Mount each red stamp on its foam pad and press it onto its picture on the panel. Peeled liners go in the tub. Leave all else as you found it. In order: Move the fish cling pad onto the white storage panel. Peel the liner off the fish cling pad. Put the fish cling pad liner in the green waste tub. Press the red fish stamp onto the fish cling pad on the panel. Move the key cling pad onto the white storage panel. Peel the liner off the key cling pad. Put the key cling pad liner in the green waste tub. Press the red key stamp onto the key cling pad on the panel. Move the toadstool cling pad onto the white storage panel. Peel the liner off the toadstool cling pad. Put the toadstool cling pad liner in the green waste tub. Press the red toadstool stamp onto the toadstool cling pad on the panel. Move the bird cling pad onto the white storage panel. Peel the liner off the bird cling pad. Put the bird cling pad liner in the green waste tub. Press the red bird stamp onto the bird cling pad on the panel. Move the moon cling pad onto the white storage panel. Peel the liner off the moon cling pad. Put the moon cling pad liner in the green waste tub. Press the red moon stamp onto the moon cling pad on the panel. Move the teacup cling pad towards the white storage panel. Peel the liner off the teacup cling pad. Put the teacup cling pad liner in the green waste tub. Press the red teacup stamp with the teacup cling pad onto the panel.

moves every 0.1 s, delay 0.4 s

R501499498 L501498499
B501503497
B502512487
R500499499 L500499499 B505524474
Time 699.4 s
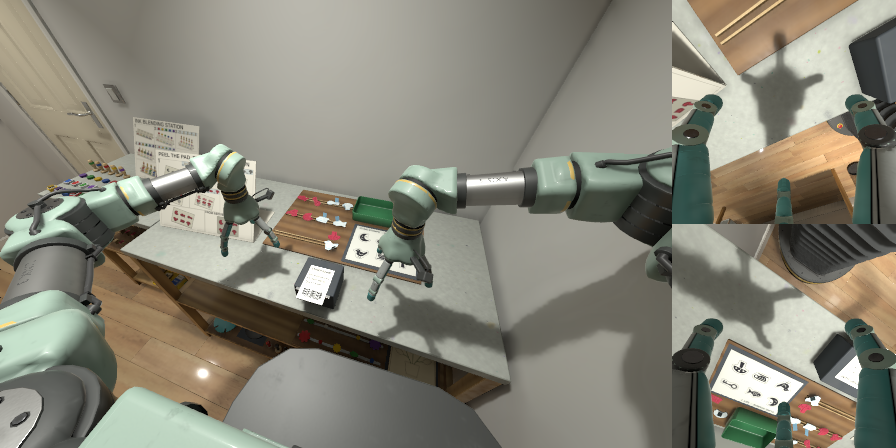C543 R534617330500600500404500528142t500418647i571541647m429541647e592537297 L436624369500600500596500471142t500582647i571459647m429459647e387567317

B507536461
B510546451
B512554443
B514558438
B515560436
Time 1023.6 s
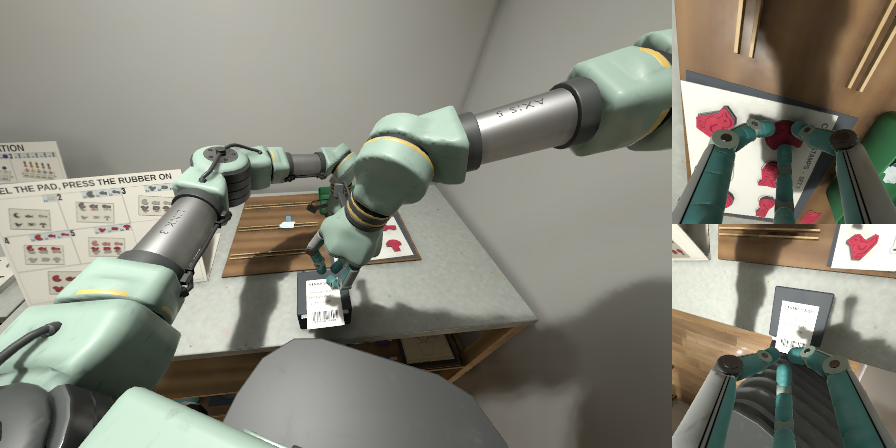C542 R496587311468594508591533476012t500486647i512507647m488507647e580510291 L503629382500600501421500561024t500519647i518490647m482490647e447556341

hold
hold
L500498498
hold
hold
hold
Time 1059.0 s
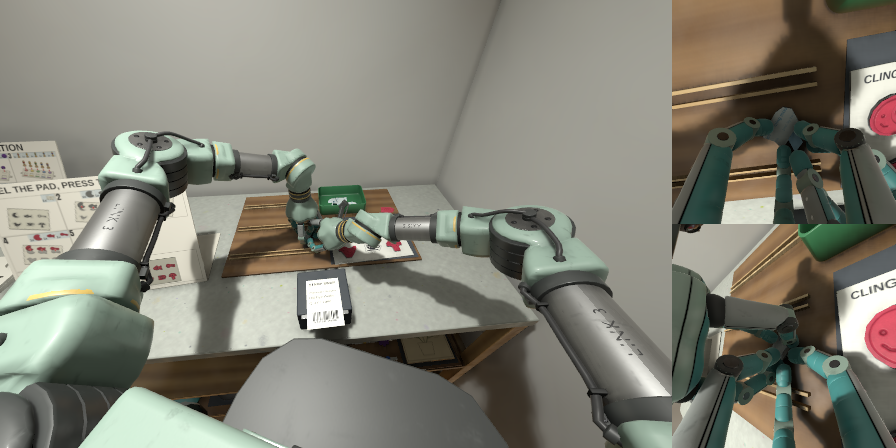C543 R481628374438561550551579467012t500486646i512507647m488507647e571565307 L474631378500600501589500545028t500522646i521489646m482489646e422548336

R497503500t500504500i496498500m503499500
Ri496497500m504499500
R498502500t500505500i496497500m503499501
Rt500499500i496497500m503499501
Ri496497500m503498501
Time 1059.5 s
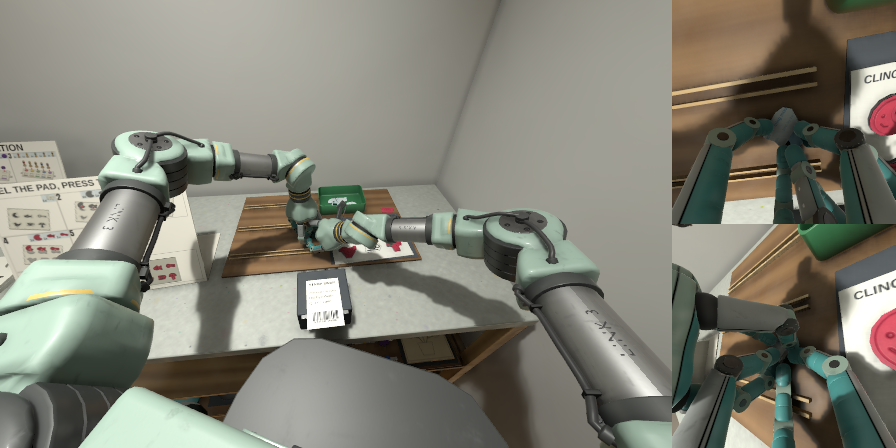C543 R480630375439561551552579467010t500486646i512507647m489505646e569566308 L474631378500600501589500545028t500522646i521489646m482489646e422548336

Rt500505498i496497498m504498498
Rt500516492i486491489m514492489
Rt500523487i476486479m524487479
Rt500524485i474484476m526485477
R500498498t500521487i477485481m524487481
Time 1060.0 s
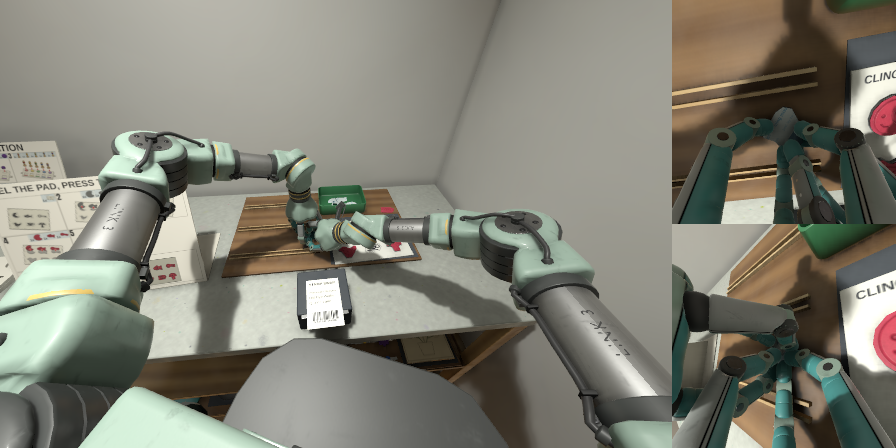C543 R479630375439561551552579467003t500487647i507505647m493504647e568567308 L474631378500600501589500545028t500522646i521489646m481489646e422548336

R500497498t500516491i483488487m519490487
R500496498m519490486
R500495498
R500494498t500518490i481487485m520489485
R500493498t500520488i479485482m522487482
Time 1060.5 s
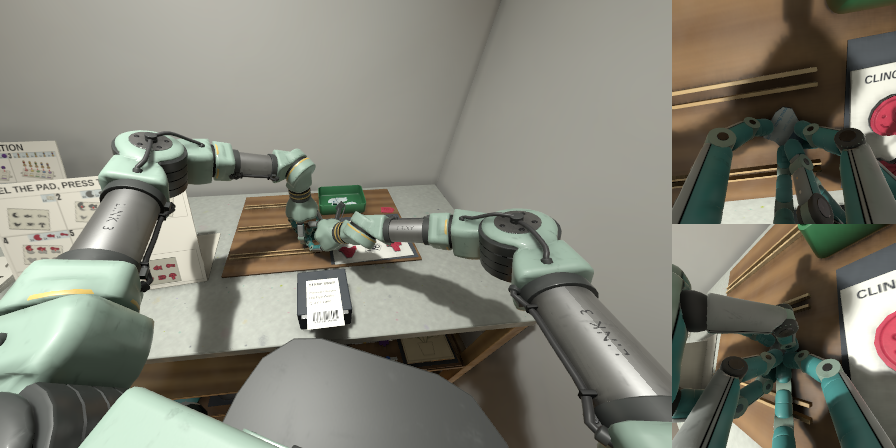C543 R479631375439561550552579467000t500490646i504504645m494503646e568567308 L474631378500600501589500545028t500522646i521490646m481490646e422548336

R500494498501500501500t500521486i477484479m525486479
Rt500522486i476483478m526485478
R501495498
hold
hold
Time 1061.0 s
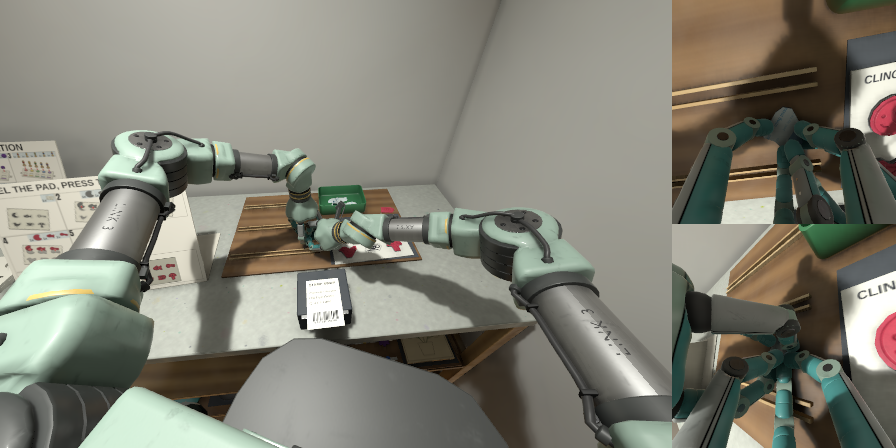C543 R479630375439561550552579467000t500491646i504506646m494504646e568566307 L474631378500600501589500545028t500522646i520490646m481489646e422548336

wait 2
R500497498 Lt500490496
Lt500494497i490505495m508505495
L500502498t500502500i499499499m499499499
L500501497t500508501i505496501m493496501
R501496498 L500500497t500509501i506495501m492495501
R501495498t500521486 L500499497t500509501i507495501m491495501
R502494497 L500497498i507495501m496498500
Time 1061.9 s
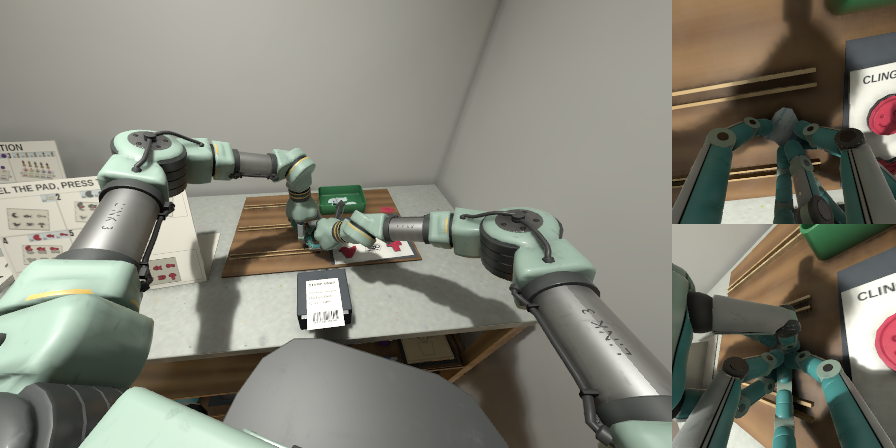C543 R479630375439561550552579467000t500492646i504506646m494504646e568566307 L474631378500600501589500545029t500522646i520490646m481489646e422548336

R503492495t500520487e503496500 L501493498t500501500m499500500
R507491492t500516490i479487483m522487483e508494499 L501486499t500499500i500500501
R513488488e516492497 L500479499i498501500
R519488483e524494495 L498474500
R522490481e528496493 L497473501t500499500
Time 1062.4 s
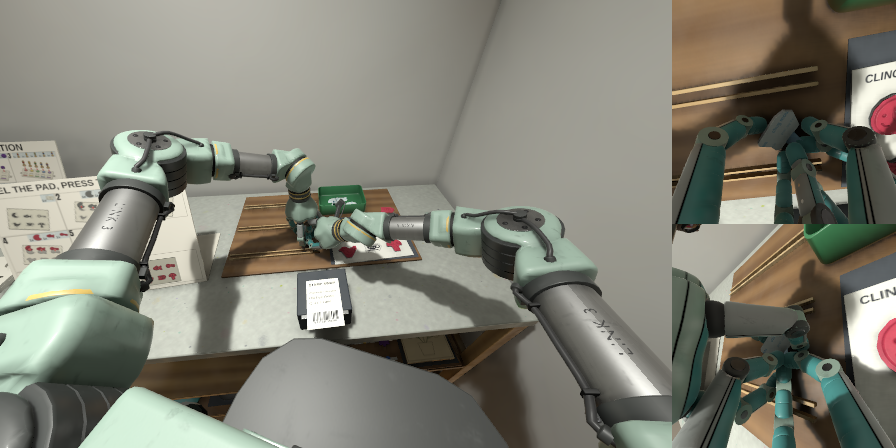C543 R479628375439561551552579468000t500493645i504504645m494503645e568565307 L474631378500600501589500545047t500532646i527484646m473484646e422548336

R521493482t500518489i478486482m524487481e524500494 L496476502i499501499m502500499
R514496487t500520487i476485479m526486478e515499496 L497483501t500493498i494504498m508504498
Lt500488496i490506496m515508495
Rt500517489i478486482m523487481 Lt500487496i486508495m516509494
R500499498t500513493i483489487m519490487 Lt500503501i504498502m496498501
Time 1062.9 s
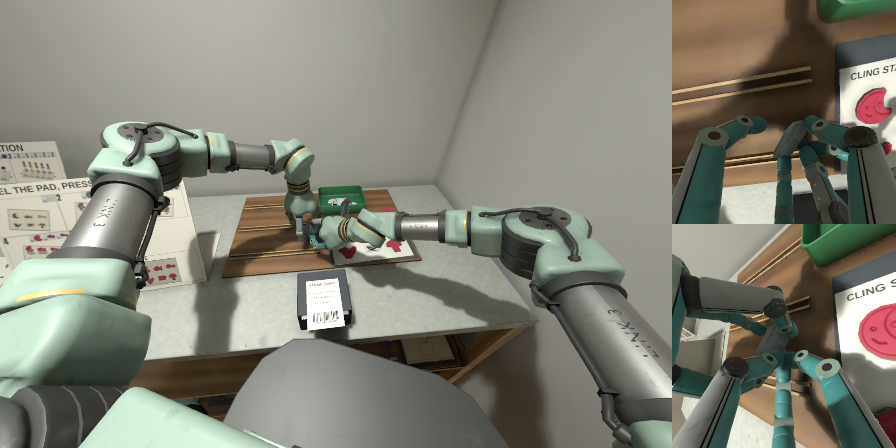C543 R484625371439560551551580468000t500492645i504503645m494503645e576564306 L474624378500600501589500545050t500534647i527484647m471484647e421544335

hold
hold
R497501501t500514492 Lt500503501i505497501
R493504504
R488508508
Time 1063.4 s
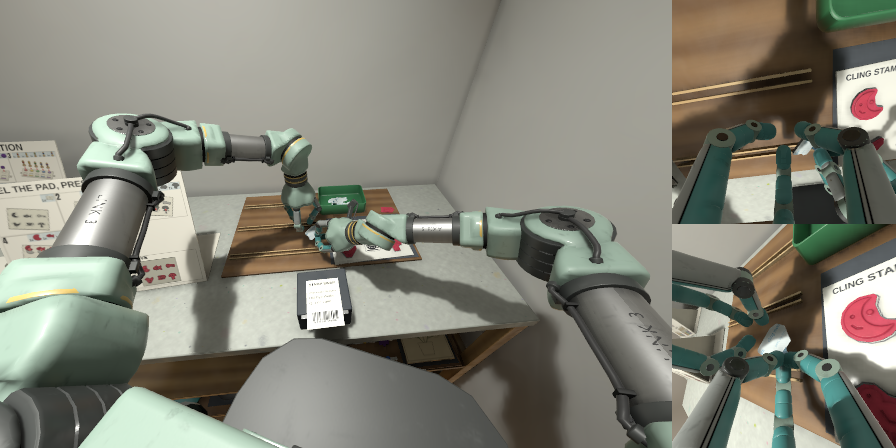C543 R487623368439560551551579468000t500493645i504504645m494503645e580563305 L473619379500600501589500545024t500522644i516491643m484490643e421541334

R487509509
R487510510
R487510509
R488510508
R490508506t500510494i487492491m515492490
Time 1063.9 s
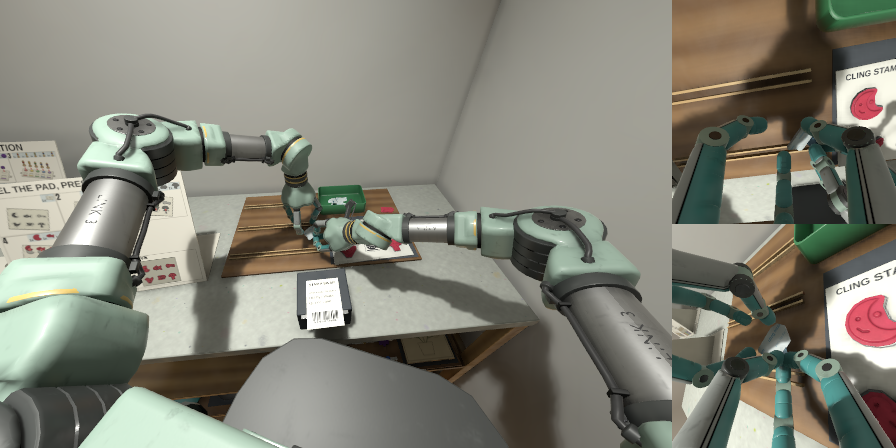C543 R485625370439561551551579468000t500492646i504504645m494503646e577564306 L473619379500600501589500545045t500531647i526485647m474485646e421541335

R494504503t500504498i495497497m505497497
Rt500499500i501500500m499500500
Rt500498500i502501500m498501500
Rt500497500i503501500m498502500
Rt500496500i503502500m497502500
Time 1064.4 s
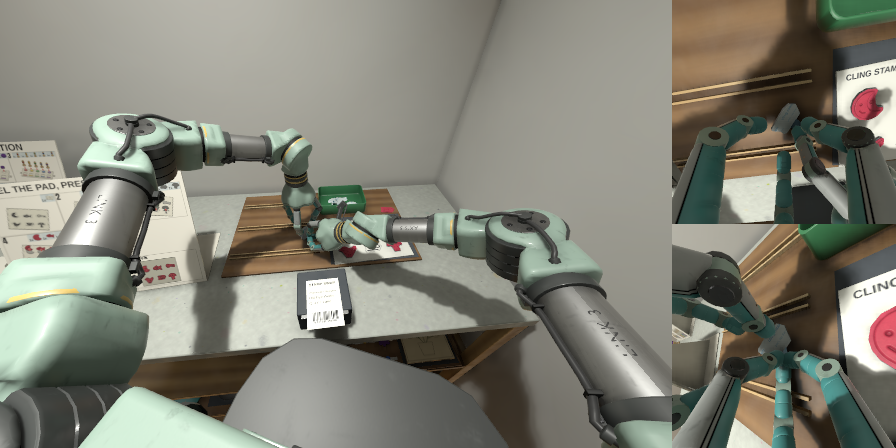C543 R480630374439561551552579468000t500492646i504504645m494503646e569566307 L473619379500600501589500545045t500531647i526485647m474485646e421541334

Rt500492500i507504500m494504500
Rt500494501i507503501m493505501
Rt500496500i506503501m492506501
Ri504501501m492507502
Rm492507502
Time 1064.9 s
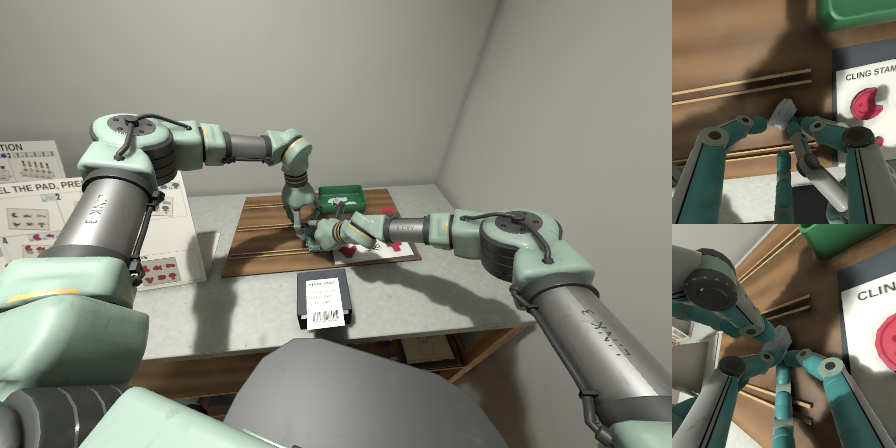C543 R479630375439561551551579468004t500488646i507505646m491504646e568567307 L473619379500600501589500545045t500531647i526485647m474485646e421541334

Rm492507503
Rm492508503
Rm492508503
Rm492509503
R503499493
R506496491t500503500i497498500m498504503 L501499499t500499500i499500500
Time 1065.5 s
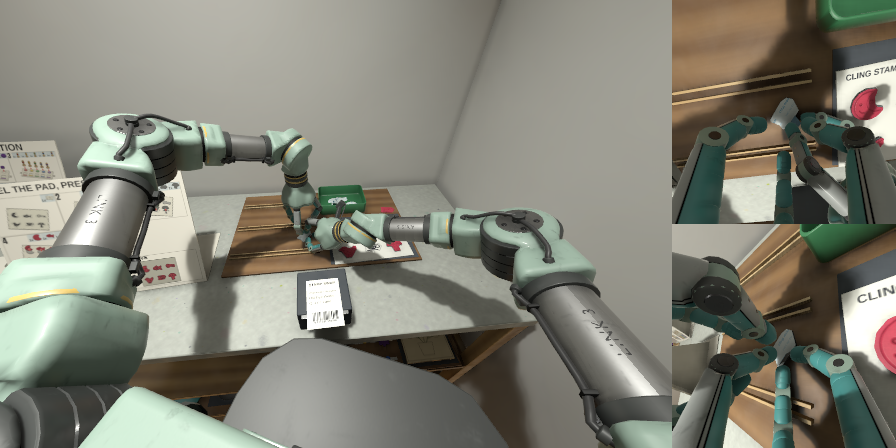C543 R479629376439560551551579468017t500482646i515509646m486506645e568566307 L473619379500600501589500545045t500531647i526485647m474485646e421541334

R512493487t500504500m501502502 L502504498500501501500m500500501
R516490485m503500501 L503509498
R518489485t500505498i493496496m508496496e522494495 L504515497500502501500
R515489487t500510495i486492492m515491491e519494495 L505515498500503500500
R510493490t500500501i501501501m500500501e510495498 L503511498
Ri505503503m496502503e506498498
hold
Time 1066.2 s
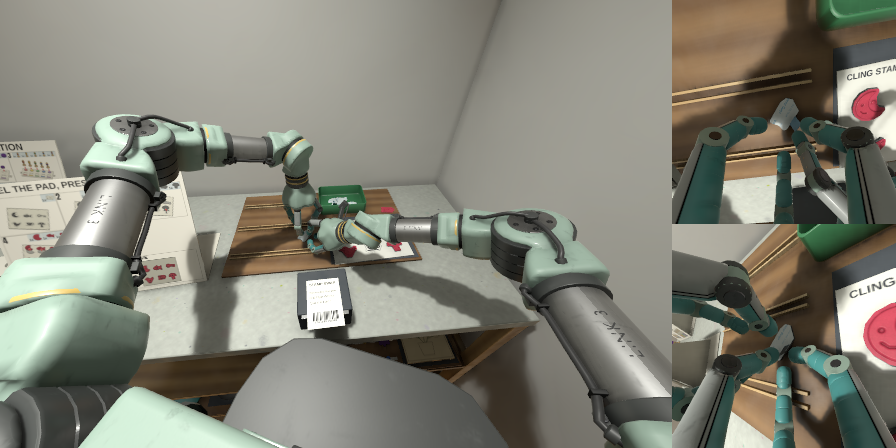C543 R482628373439561551552579467014t500486646i513507647m486509647e573566307 L474621379499600500590500544044t500530647i526485646m473484647e422542335

Rt500498501
hold
L501499498
L501502499t500498499i497502499m504502498
L501509499t500494498i493504498m508505497
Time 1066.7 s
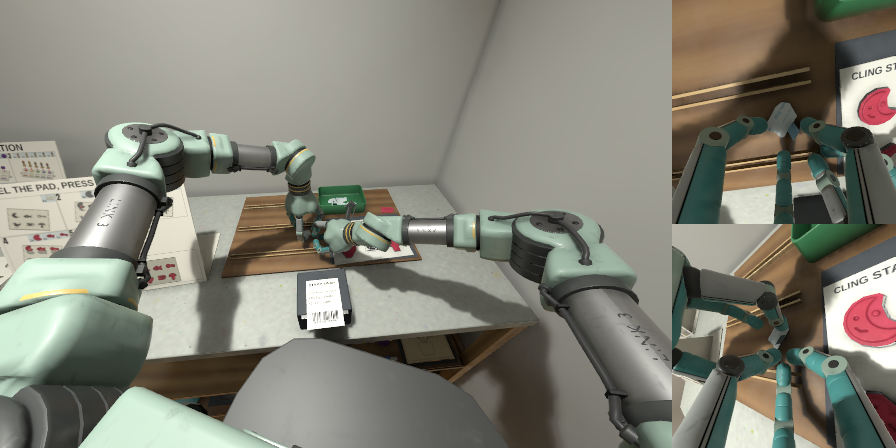C543 R486626370439560551551579468010t500487647i511506646m489506646e578565305 L474626379499600500591500542044t500530647i526485646m474485647e422545336

L501514499t500498499i498501499m503502499
L501516499t500496499i495503498m505503498
L501512499t500503501i503498501m497498501
hold
Li504498502m496498502
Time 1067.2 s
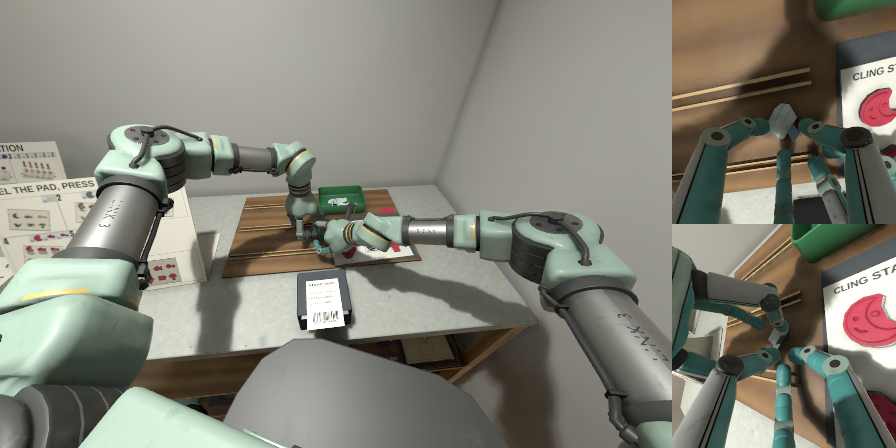C543 R486626370439561551551579468011t500486647i512507646m488507647e578565305 L474628379499600500591500542036t500526645i522487645m478487645e423546336

L500501498t500501501i505498502
Lt500493501i495504501m506504501
Lt500498499i497502499m503502499
Lt500493498i490506497m509505497
Lt500496498i493504497
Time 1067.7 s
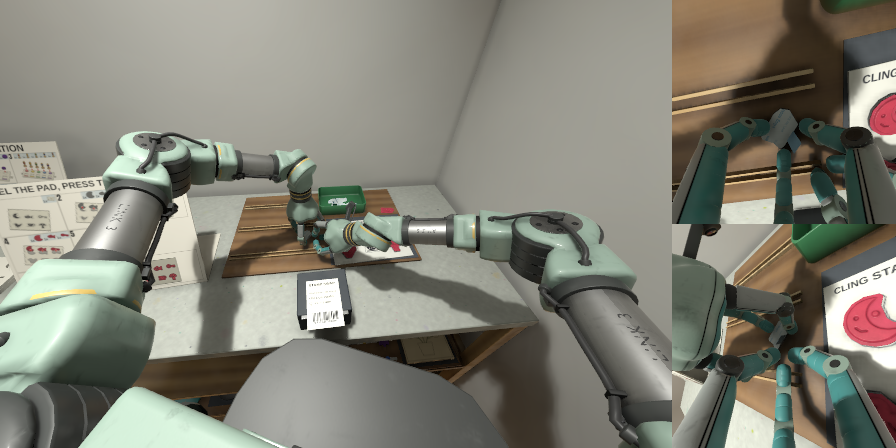C543 R486626370439560551551579468011t500486647i512507646m488507647e578565305 L475632379499600500591500542040t500528646i523486646m476486646e423548336

Lt500494499i492504498m507504498
Lt500496499i493504498m508504498
Lt500496499i492504497m509504497
Lt500495498i490505496m510505496
Li489506495m511505495
